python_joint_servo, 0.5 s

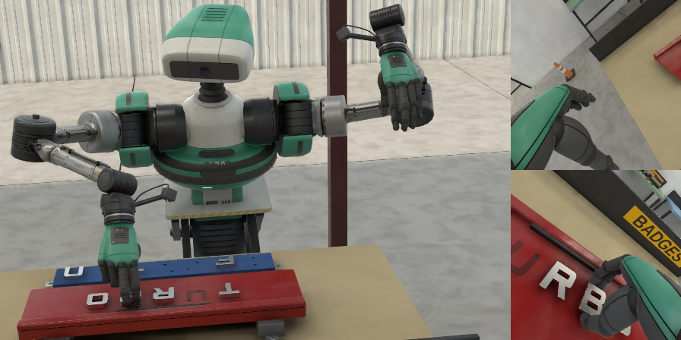R joints 118 48 -108 92 73 -58 52, 645 -205 66, 0 1 -100, 100 -1 0, 45, tips 15 16 124, 24 76 125, 6 76 125, -10 42 56, -22 42 51. L joints 120 75 -58 104 89 -105 28, 447 361 332, 0 0 -100, -100 0 0, 96, tips 15 12 123, 21 -106 124, 4 -106 125, -13 -107 122, -28 -104 102. Torso joints 184. Base. Camera 2116 -98 811, -94 9 -32, 11 99 -4
right.servo_j([2.068, 0.835, -1.892, 1.611, 1.272, -1.010, 0.916])
right.gripper.move(0.045)
right.move_thumb(0.015, 0.016, 0.124)
right.move_index(0.024, 0.076, 0.125)
right.move_middle(0.006, 0.076, 0.125)
right.move_ring(-0.010, 0.042, 0.056)
right.move_little(-0.022, 0.042, 0.051)
left.servo_j([2.097, 1.307, -1.010, 1.814, 1.550, -1.833, 0.482])
left.gripper.move(0.096)
left.move_thumb(0.015, 0.012, 0.123)
left.move_index(0.021, -0.106, 0.124)
left.move_middle(0.004, -0.106, 0.125)
left.move_ring(-0.013, -0.107, 0.122)
left.move_little(-0.028, -0.104, 0.102)
torso.move(0.184)
base.move(0.000, 0.000, 0.000)

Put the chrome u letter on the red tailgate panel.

right.servo_j([2.091, 0.836, -1.869, 1.605, 1.306, -1.053, 0.896])
right.gripper.move(0.052)
right.move_thumb(0.015, 0.014, 0.124)
right.move_index(0.024, 0.079, 0.125)
right.move_middle(0.006, 0.079, 0.125)
right.move_ring(-0.010, 0.041, 0.062)
right.move_little(-0.021, 0.039, 0.056)
